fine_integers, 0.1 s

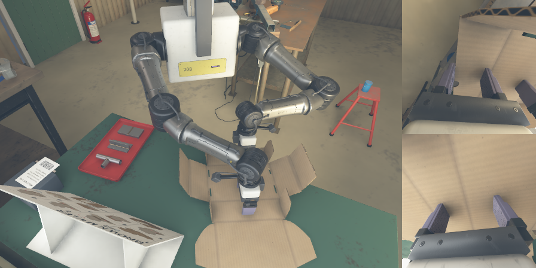R 647 36 855, 0 0 -100, -99 13 0, 91. L 455 93 859, 10 -1 -99, 99 -13 10, 53. Base. Camera 1081 -188 1605, -71 13 -70, 18 98 -1
64685,3641,85499,20691,-23637,0,9055,45515,9257,85870,23055,20189,1067,5258,0,0,0

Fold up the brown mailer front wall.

64294,3706,84099,20752,-23610,-11,9175,47206,8971,88676,23440,20708,220,5017,11,15,0
